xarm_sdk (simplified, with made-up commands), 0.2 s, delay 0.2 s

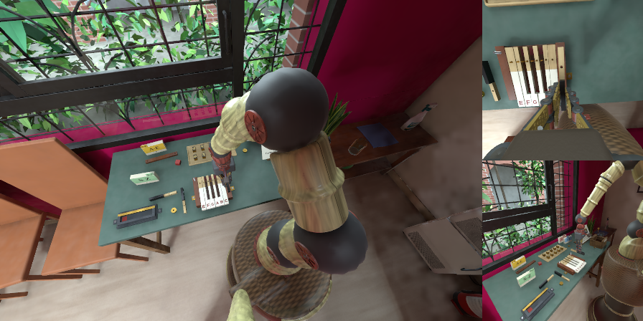R 404 35 125, -2 -1 -100, -25 -97 2, 12. Base. Camera 36 158 905, 48 -26 -84, -48 -88 0
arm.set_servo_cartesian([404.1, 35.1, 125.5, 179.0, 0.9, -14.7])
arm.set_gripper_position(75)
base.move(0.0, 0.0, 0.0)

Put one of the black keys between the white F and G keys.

arm.set_servo_cartesian([440.7, 127.9, 124.2, 180.0, 1.4, -14.1])
arm.set_gripper_position(50)
base.move(-0.1, -0.1, 0.0)
